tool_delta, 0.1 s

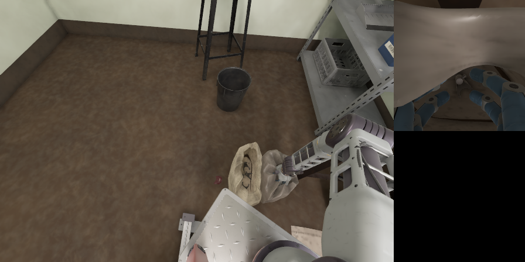R 508 1023 243, 15 99 0, -2 1 -100, 30, tips 18 -23 147, 18 23 147, -18 23 146, -18 -23 146. Base. Camera 1089, 0 87 49, 100 0 0

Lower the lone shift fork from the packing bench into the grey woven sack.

R506500463500500500499t500501500i500499500m500501500r500500500
